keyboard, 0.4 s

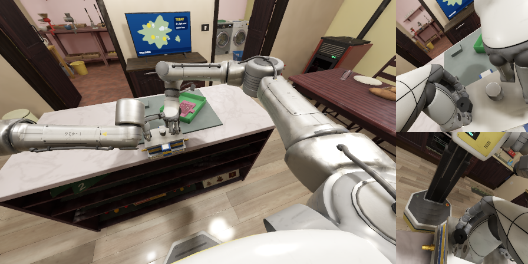R -101 444 451, 1 100 1, -12 1 -99, 26, tips 15 29 134, 26 71 136, 6 70 135, -11 43 67. L -230 445 410, 1 100 0, 46 -1 -89, 25, tips 15 -28 134, 26 -69 135, 7 -70 134, -11 -44 65. Base. Head -19 46. Camera 559, 0 72 70, 100 0 0

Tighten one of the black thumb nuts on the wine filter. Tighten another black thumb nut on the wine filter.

R> d1 e33 x14 thumb -2 -11 4 index 1 6 2 middle 1 5 2 ring 0 1 -4 L> i1 e33 x14 thumb -2 17 6 index 1 -7 2 middle 0 -7 2 ring 0 -1 -3
